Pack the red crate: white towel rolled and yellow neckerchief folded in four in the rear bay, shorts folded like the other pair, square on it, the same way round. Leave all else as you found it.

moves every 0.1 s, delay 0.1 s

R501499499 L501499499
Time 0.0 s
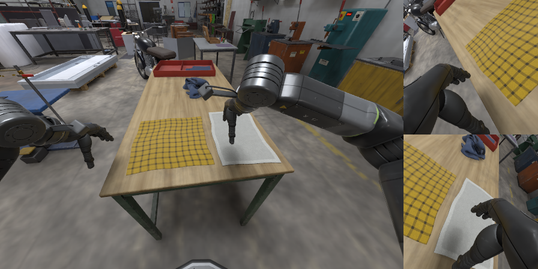C542 R524573340500600500499500600096t515488623i521606624m504606625r487607622l472604602e598547295 L415588327500600500501500400096t515512623i521394624m504394625r488393622l472396602e373582252

B501497501
B504488503
B507475505
B511462507
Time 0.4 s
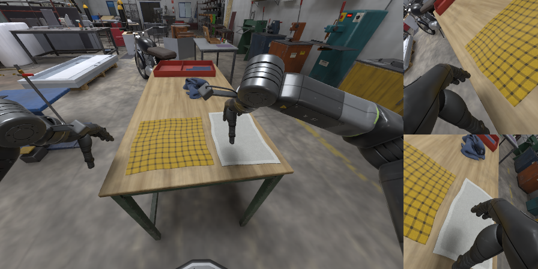C542 R524573340501600500499500600096t515488623i521606624m504606625r487607622l472604602e599548295 L415588327501600500501500400096t515512623i521394624m504394625r487393622l472396602e374582252

B514452509
B516444511
B517440512
B518438513
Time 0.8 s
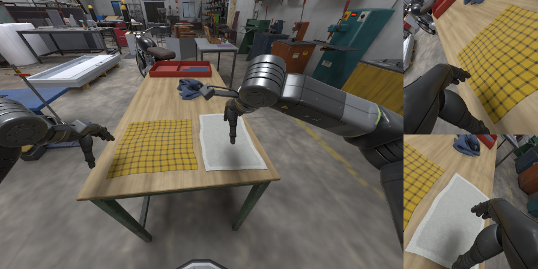C542 R524573340500600500499500600096t515488623i521606624m504606625r487607622l472604602e596548293 L415588327500600500501500400096t515512623i521394624m504394625r488393622l472396602e371583252

B518439513
B517443512
B515447511
B513455509
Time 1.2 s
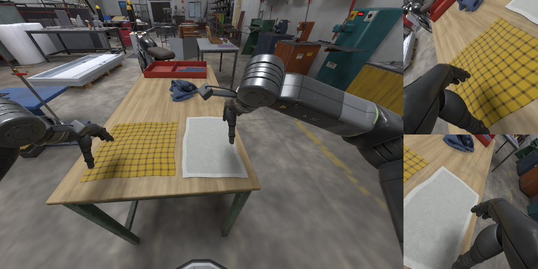C542 R523573340500600500499500600096t515488623i521606624m504606625r487607622l472604602e595547294 L415588327500600500501500400096t515512623i521394624m504394625r488393622l472396602e370582251

B510465507
B506478504
B503490502
hold
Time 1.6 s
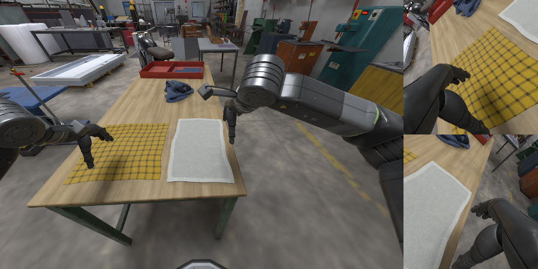C542 R523573340500600500499500600096t515488623i521606624m504606625r487607622l472604602e596547295 L414588327500600500501500400096t515512623i521394624m504394625r488393622l472396602e371582251

hold
hold
hold
hold
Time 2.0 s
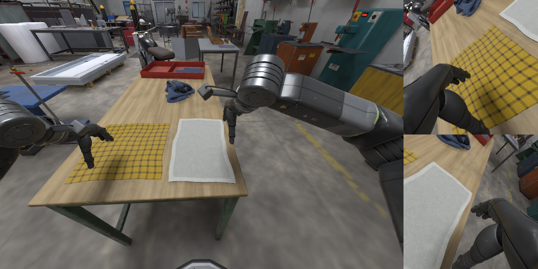C542 R524573340500600500499500600096t515488623i521606624m504606625r487607622l472604602e598547295 L415588327500600500501500400096t515512623i521394624m504394625r488393622l472396602e374582252

R501505494500499501500t500505501i500495501m500495500r500495500l500497502 L514501497500501500500t500495501i500505501m500505500r500505500l500503502
R500510489500498501500t500510501i500490501m500489500r500490500l500492504 L525504495500502499500t500490501i500510501m500511500r500511500l500508504
R500514487500498502500t500512501i500488501m500488500r500488500l500491504 L533506494500502498500t500488501i500512501m500512500r500512500l500509504
R501514488500498502500t500513500i500488500m500488500r500488500l501492504 L533505494500502498500t500487500i500512500m500512500r500512500l500508504
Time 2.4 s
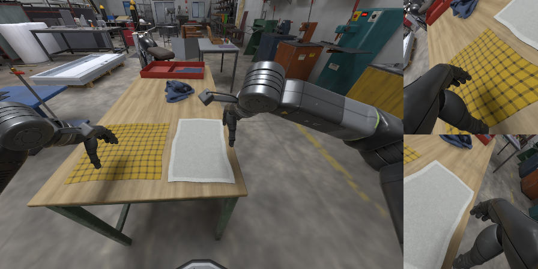C542 R523576337499600500497500600087t515496624i521597626m504598625r488599622l472598605e599549295 L421589326501600500500500400087t515504624i521403626m504402625r488402622l472401605e375584253

R501514488500498502500t500512500i500489500m500488500r500488500l501494503 L533506494500502499500t500488500i500511500m500512500r500512500l500506503
R500514487500498502500t500512500i500489500m500488500r500488500l500490502 L533506494500502499500t500488500i500511500m500512500r500512500l501510502
R500514487500498502500t500513500i500489500m500488500r500488500l500490501 L532505494500503498500t500487500i500511500m500512500r500512500l501510501
R500514487500498502500t500511500i500489500m500488500r500488500l500489500 L532505494500503498500t500489500i500511500m500512500r500512500l500511500
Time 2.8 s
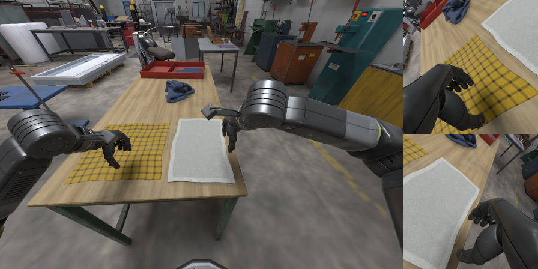C542 R523582333497600500495500600060t515509624i521584626m504585625r488585622l473589609e602553293 L433592324503600499497500400060t515491624i521416626m504416625r488415622l472411609e380588260

R500514488500498502500t500509500i500489500m500489500r500490500l500488500 L532506494500502498500t500491500i500511500m500511500r500510500l500512500e509501514
R500514488500497502500t500502500i500494500m500495500r500495500l500494500 L532506494500502498500t500498500i500506500m500505500r500505500l500505500e508498514
R500514488t500502500i500497500m500497500r500497500l500495500 L531506494500502498500t500498500i500503500m500503500r500503500l500505500
R500514487500498501500t500499500i500498500m500499500 L532505494500502498500t500501500i500502500m500501500
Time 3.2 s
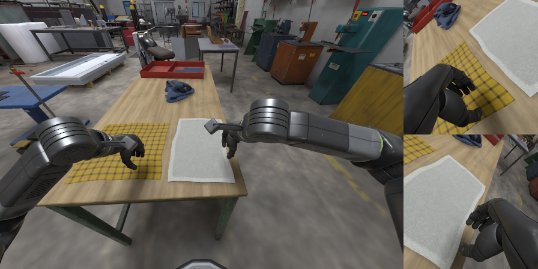C542 R523588328494600500491500600036t515520625i521571626m504571625r488572622l472575609e605556291 L447595322506600499493500400036t515480625i521429626m504429625r488428622l473425609e384589265

R500514487499498502500t500506499i500496499m500497499 L532505494500502499500t500494499i500505499m500503499e514501516
R500514487499498502500t500502500i500500499m500499500 L532506494500503499500t500498500i500500499m500501500e512497516
R500513488500498502500t500504500i500499500m500499500 L532506494500503498500t500496500i500501500m500501500e515501515
R500514488500498502500t500500501i500502500m500501500 L532506494t499500500i500498500m500499500
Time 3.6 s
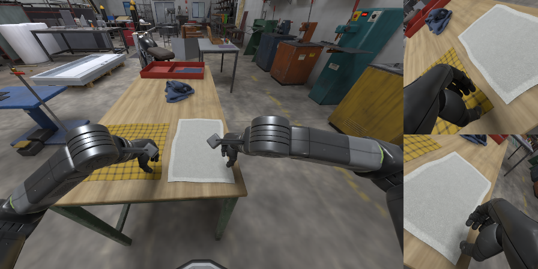C542 R522595323492600499488500599030t515524624i521569625m504569625r488571622l472573609e607560289 L460598320507600499490500400031t515476624i521432625m504431625r488429622l473427609e389590272

R500514488500498502500 L532505494500502498500m500499500
R500515488500497501500t500499500i500501500 L531507494500502498500t500501500e518503514
R500516492500498501500 L525512496500502499500e509499509
R499519496 L519517498e506501504
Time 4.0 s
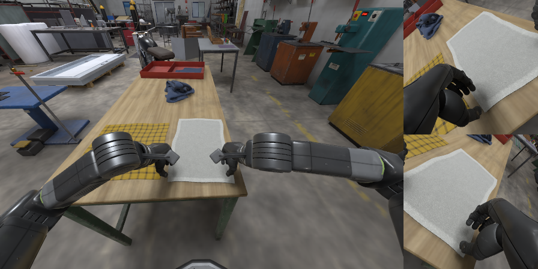C542 R522601319490599498485500599031t515524625i521570625m504570625r488571622l472573609e609564287 L473601318510599498487500401031t515476624i521431625m504430625r488429622l473427609e397593278

R500521499 L515520499
R500519499 L513519499
R500512499 L509512499
L503504499
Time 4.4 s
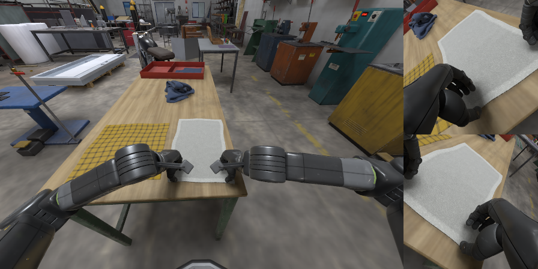C542 R522608318489599498485500599031t515523625i521570625m504570625r488571622l472573609e610569285 L478608318510600498487500401031t515476624i521431625m504430625r488429622l473427609e401595279

hold
hold
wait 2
R499497499 L499498499
hold
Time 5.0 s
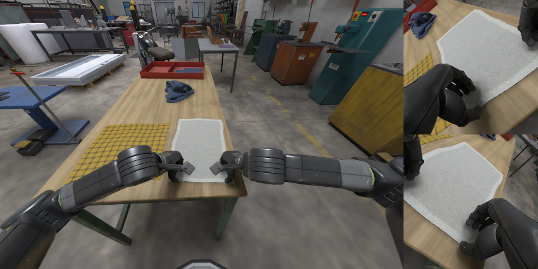C542 R522610318489599498485500599031t515523625i521570625m504570625r488571622l472573609e610569285 L479609318510600498487500401031t515476624i521431625m504430625r488429622l473427609e401596279

hold
hold
R500502500501499498500 L500502500501501501500
R500505501501498497500 L500505502501502503500
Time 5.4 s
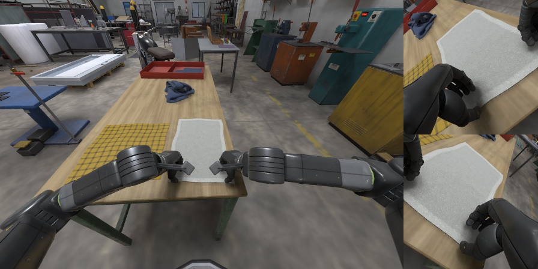C542 R522609318489599498485500599031t515523625i521570625m504570625r488571622l472573609e610569285 L479609318510600498487500401031t515476624i521431625m504430625r488429622l473427609e401596279

R499507501500498496500 L500507502500502504500
R499507501500498497500 L501507502500502503500
R500506500 L501505501
R500504499501499499500 L500503500501501501500
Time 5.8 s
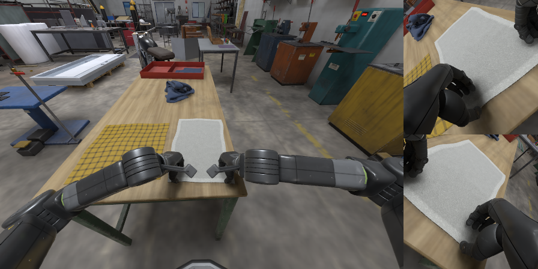C542 R522612319494600499482500598031t515523625i521570625m504570625r488571622l472573609e608570286 L479612319505600499484500401031t515476624i521431625m504430625r488429622l473427609e401596279

R500502499 L500502499
R500501499 L500502499
R500501499 L500501499
hold
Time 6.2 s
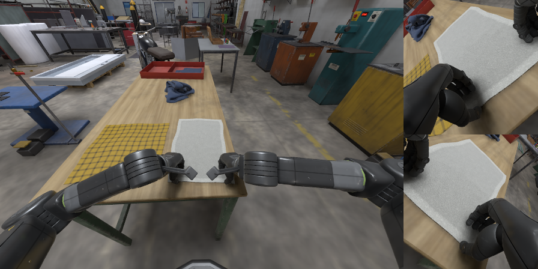C542 R522613319494600499481500598031t515523625i521570625m504570625r488571622l472573609e608570286 L479613319505600499483500401031t515476624i521431625m504430625r488429622l473427609e401596279

Rm500500501
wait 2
R500501499 L500500499
R499502499 L499501499
R499503499i500500501 L499502499
R499504498 L499503499i500499501
hold
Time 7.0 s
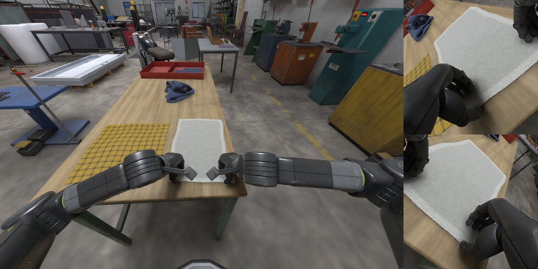C542 R522614319494600500481499598031t515523625i521569625m504569625r488571622l472573609e608571286 L479614319505600500483500401031t515476624i521431625m504430625r488429622l473427609e401597279

Ri500502500m500501501 Lm499500501
hold
Rt500501500m500502501
Ri501502500 Lm500500501
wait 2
Rt500505499i500496500m500496500r500495500l500495500 Lt500495500i500505500m500505500r500505500l500505500
R499503499t500505500
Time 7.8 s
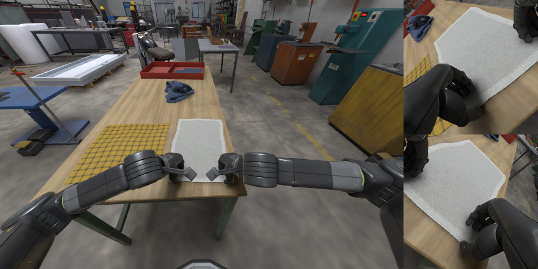C542 R522614320494600500482499598031t515524625i521570625m504570625r488571622l472573609e608571287 L479614320505600500483501401031t515476624i521431626m504430625r488429622l473427609e401597279

Ri500495500m500496500r500495500l500495500 Li500506500m500505500r500505500l500505500
Rt500503500i500495500m500496500r500494500l500495500 Lt500496500i500506500m500504500r500505500l500505500
Rt500504500i500495500l500495500 Lt500496500i500506499m500504500r500505500l500505500
Rt500504500i500495500m500497501r500494500l500495500 Lt500496500i500507499m500504500r500505500l500505500
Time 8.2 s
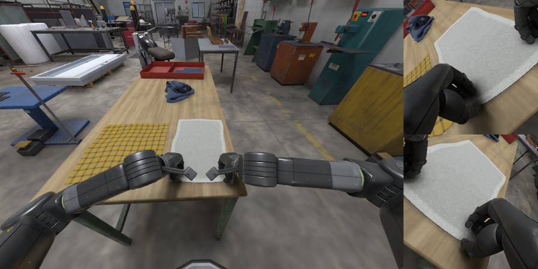C542 R522614320494600500481499598020t515529624i521564625m504564624r488563622l472565609e608571287 L479614320505600500483501401019t515470624i521437626m504436625r488437622l472435609e401597279

Rt500504500i500495500m500497501r500494500l500495500 Lt500496500i500506500m500504501r500505500l500505500
Rt500505500i500495500m500496501r500494500l500495500 Lt500496500m500503501r500506500l500505500
Rt500505500i500494500m500496501r500494499l500495500 Lt500496500i500506500m500504501r500506500l500505500
Rt500505500i500494500m500496501r500494499l500495500 Lt499495500i500507499m500505500r500506500l500505500
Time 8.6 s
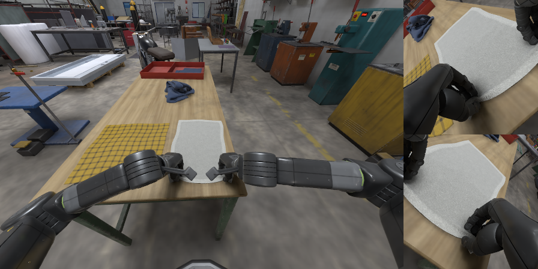C542 R521614320494600500481499598010t515534625i521559626m504560625r488557622l472559609e608571287 L479614320505600500483501401010t516467625i521443626m504441625r488443622l472441609e401597279

Rt500505500i500494500m500495500r500494500l500495500 Lt499494500i500508499m500505500r500506499l500505500
Rt500506500i500493499m500495500r500495500l501494500 Lt500493499i500508498m500506499r500506499l500505500
Rt500507499i500492498m500495500r500495500l501494500 Lt501489497m500503499l500505500
Rt500507499i500497499m500497500 Lt502481493i499511496m500505498r500503500l500504500
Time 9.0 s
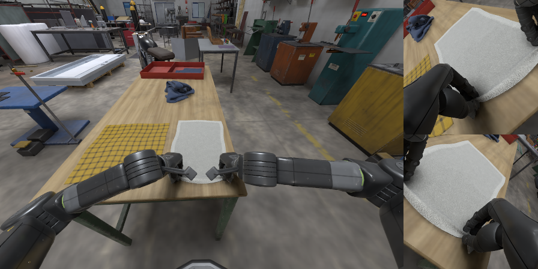C542 R521614320494600500481499598003t515536626i521554626m504555626r487550622l472552609e608571287 L479614320505600500483501401003t515464625i521448626m504445625r487451621l472448609e401597279

Rt501513496i499493498m500498499 Lt502475490i498515494m500507497
Rt501521493i498489496m500496498
Rt502526489i498485494m500494497
hold
Ri499485494m500494497
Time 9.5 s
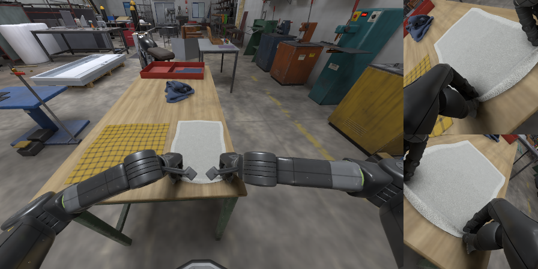C542 R521614320494600500481499598000t515539625i521553626m504554625r487547622l473549609e608571287 L479614320505600500483501401001t515462625i521448626m504446625r487453621l472451609e401597279

L499502499
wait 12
R501497500495500500500 L499496500495500500500
R501491502491500500500 L499489501491500500500
R500486504490500499500t502524490 L499484503490500500500
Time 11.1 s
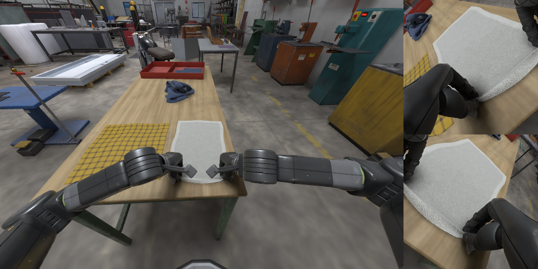C542 R522613320494600496482503598000t515540625i522553626m504553625r487547622l473549609e608570287 L479613319505600496483497401000t515462625i521448626m504447625r487453621l472451609e401596279

R500483504490500499500 L500483504490500500500
R500483507487500500500 L500484507487500500500e506481516
R500484512484500500500 L500485511485500500500e505474518
R500485515483500500500 L499485515483500500500e505470518
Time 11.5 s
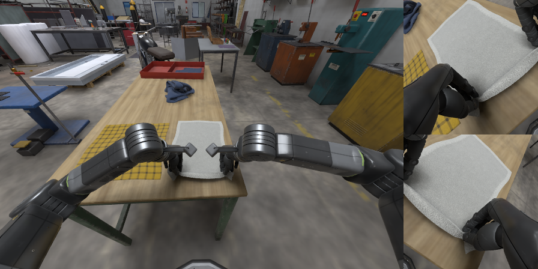C542 R522607322495598479482520596000t515540625i522553626m504553625r487547622l473549609e606566289 L479606321505598479483480403000t515463625i521448626m504447624r487453621l472451609e404591284

R500486515484500500500 L499486515484500500500e506473516
R500491509490500500500 L499490509490500500500e505482510
L500496502496500500500
hold
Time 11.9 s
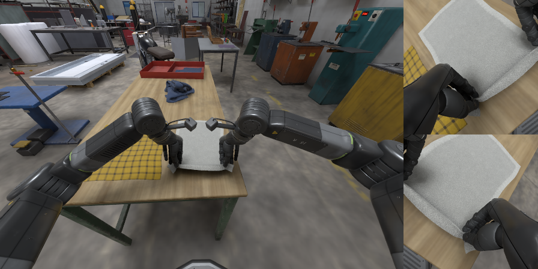C542 R522602326495592462482537591000t515540625i522553626m504553624r487547622l473549609e602562292 L479602325505592462483463409000t515463625i521448626m504448624r487453621l472451609e406581290

R500499498
hold
hold
hold
R500500499
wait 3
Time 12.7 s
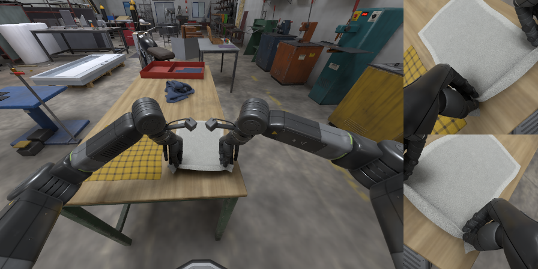C542 R521602326495592462482537591000t515540625i522553626m504553624r487547622l473549609e602562292 L479602325505592462483463408000t515463625i521448626m504448624r487453621l472451609e406581290

R501500508493500500500 L500500508493500500500e504491506
R501501517486500500500 L500501517486500500500e509483511
R500502524482500500500 L500502523482500500500e514479514
R499503523483500500500 L499503523483500500500e516481513
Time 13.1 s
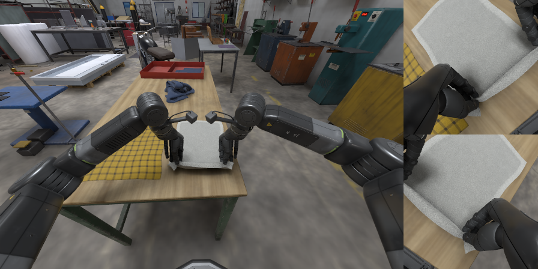C542 R522603330495587451482548586000t515540625i522553626m504553624r487547622l473549609e599563294 L479602329505587451483452414000t515463625i521448626m504448624r487453621l472451609e408578293

R500505519483500500500 L499505519483500500500e519486512
R500508516483500499500 L500507517483500500500e522489512
R500510516483500499500 L500510516483500500500e525489512
R500511515484500500500 L499511515484500500500e528492511
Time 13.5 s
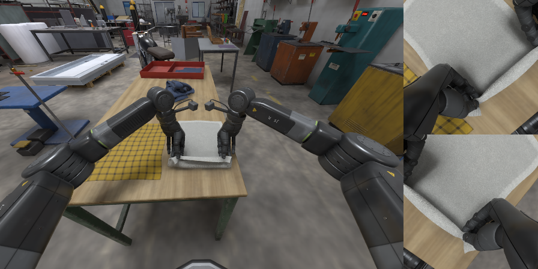C542 R522605337495572431482567572000t515540625i522553626m504552624r487547622l473549609e588563299 L479605336505572431483432428000t515463625i521448626m504448624r487453621l472451609e415571297

R500510511485500500500 L499510511486500500500e527496509
R500510506487500500500 L500510506487500500500
R500509504488500500500 L500509504488500500500
R501508503489500499500 L500508503489500500500
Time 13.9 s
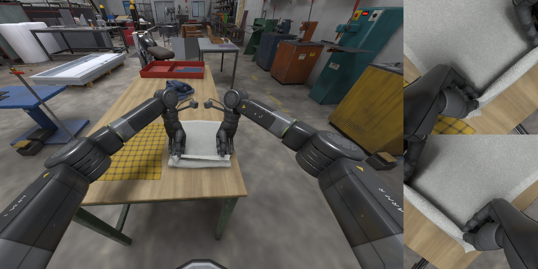C542 R521609340495556417482581556000t515540625i522553626m504552624r487547622l473549609e576565303 L478608340505556418483419444000t514463625i521448626m504448624r487453621l472451609e426569301

R501505501493500499500 L500505502493500500500
R500502500
hold
R501501499500500500500
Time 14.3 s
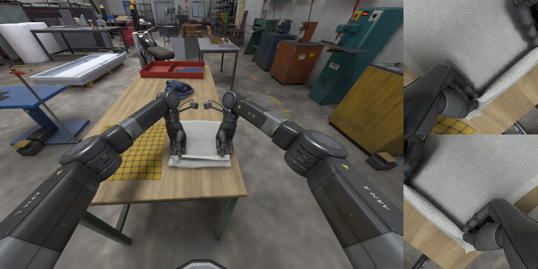C542 R521610342495549413482585549000t515540625i522553626m504552624r487547622l473549609e569565304 L479610341506549413483415451000t514463625i521448626m504449624r487453621l472451609e433569303

hold
hold
R501500499t502521491i498487495m500498499r500502500l499502500 L500499499t503479491i499512495m501501499r500499500l500499500e501494501
R500499499t501508496i499497498m500505500r499509501l499505500 L499498500t502491496i500502498m500495500r499492501l499493501e501492501
R500498500t500493499i499509499m500512501r500515500l499515501 L499496500t501504499i500490500m500488502r500487500l499483501e502492501
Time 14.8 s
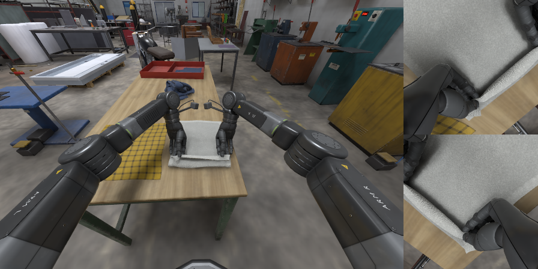C542 R521610342495549413482585549000t515540625i522553626m504551624r487547622l473549609e569565305 L479610341505549413483415450000t514463625i521449626m504449624r487453621l472451609e433568303

R501498501t500488500i499512499m500514502r500518501l500517500 L500496500t500509500i500484501m500487502r500483501l501487500e502494501
R501498501501500500500t500487500i499512499m500514502r501511500 L500497501t500511500i500487499m500487501r501489500l501490499
R500499501502500500500t500493501i500507500m500513502r500507500l501506499 L500498502501500500500t500507500i500494499m500490501r500494500l501495499
R500499502502500500500t500498500i500502500m500512501r500506500 L500498502502500500500t500502500i500500499m500491501r500496500
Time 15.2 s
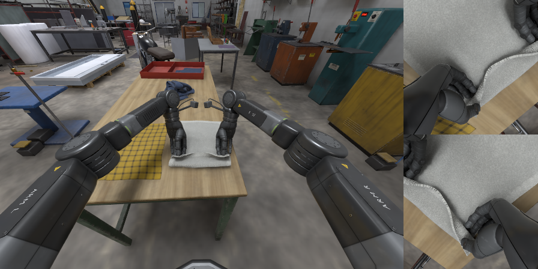C542 R522609343496550414482585550020t515528624i521566625m504561624r488563622l472567609e569565305 L478609342505550413483415450021t515472624i521433625m504438624r488437622l472434610e433566304

R500499503502500500500m500511501r500505500 L500498503503499500500m500492501r500496500
R500497506504500500500i500499500m500510502r500504500 L500496506504499500500m500492501
R500496509506500500500 L500495509506500500500m499493502
R500495511507500500500 L500494511507500500500t500499500r500501500l500501500
